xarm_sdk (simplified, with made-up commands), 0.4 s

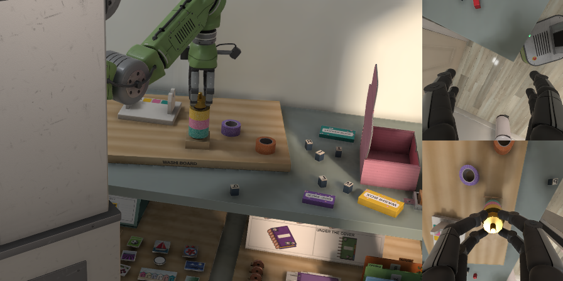R 205 -565 972, 0 1 -100, -87 50 0, 16, tips 19 -15 146, 18 17 146, -18 17 146, -18 -16 147. L 527 -26 986, 5 -12 -99, -93 35 -9, 126, tips 18 74 147, 18 -74 147, -18 -74 147, -18 74 147. Base. Camera -1071 347 1707, 70 -53 -48, -57 -82 6
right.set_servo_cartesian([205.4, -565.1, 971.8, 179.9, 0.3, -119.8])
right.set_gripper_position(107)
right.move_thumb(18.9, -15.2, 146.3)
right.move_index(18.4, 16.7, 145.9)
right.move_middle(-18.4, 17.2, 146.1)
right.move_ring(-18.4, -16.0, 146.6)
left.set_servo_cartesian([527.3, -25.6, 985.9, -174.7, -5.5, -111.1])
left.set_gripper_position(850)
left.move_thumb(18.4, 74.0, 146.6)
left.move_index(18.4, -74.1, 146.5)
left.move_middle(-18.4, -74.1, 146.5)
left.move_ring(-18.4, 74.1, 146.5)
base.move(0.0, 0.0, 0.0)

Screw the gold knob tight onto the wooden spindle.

right.set_servo_cartesian([204.6, -565.0, 961.9, 180.0, 0.1, -137.1])
right.set_gripper_position(0)
right.move_thumb(18.6, -2.3, 141.1)
right.move_index(18.4, -1.5, 138.4)
right.move_middle(-18.4, -3.4, 137.7)
right.move_ring(-18.4, 3.7, 138.1)
left.set_servo_cartesian([527.1, -24.8, 986.1, -174.7, -5.5, -111.1])
